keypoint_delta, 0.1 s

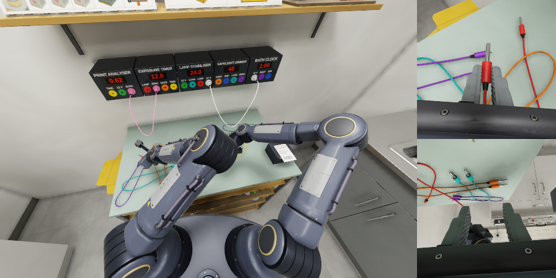R -5 596 372, -76 61 -20, 26 0 -97, 42. L -334 624 392, -65 67 36, 48 0 88, 12. Base. Head 0 50. Camera 741, 0 77 64, 100 0 0

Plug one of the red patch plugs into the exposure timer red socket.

R500500500500500500500500500 L523454495499494505508494528 B500500500
